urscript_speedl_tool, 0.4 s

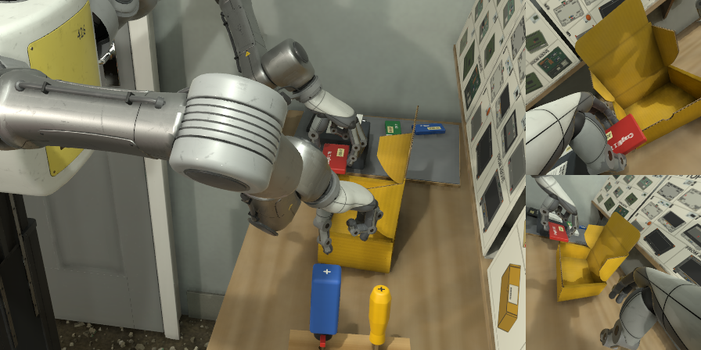R 133 728 960, 2 100 8, 86 -6 50, 55, tips 13 16 134, 25 86 135, 6 87 135, -11 44 71. L 148 758 1289, 0 100 0, -99 0 16, 50, tips 13 -16 134, 26 -82 135, 7 -83 136, -11 -46 60. Base. Camera 880, 0 53 85, 100 1 0

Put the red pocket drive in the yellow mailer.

speedl(in_tool([0.000, 0.000, 0.000, 0.00, 0.00, 0.00]), a=5) # right
rq_move(121) # right
set_thumb([0.000, 0.000, 0.000]) # right
set_index([0.000, 0.000, 0.000]) # right
set_middle([0.000, 0.000, 0.000]) # right
set_ring([0.000, 0.000, 0.000]) # right
speedl(in_tool([0.183, -0.070, 0.016, 0.01, 0.00, 0.23]), a=5) # left
rq_move(168) # left
set_thumb([0.000, 0.000, 0.000]) # left
set_index([0.000, 0.000, 0.000]) # left
set_middle([0.000, 0.000, 0.000]) # left
set_ring([0.000, 0.000, 0.000]) # left
set_base([0.000, 0.000, 0.000])
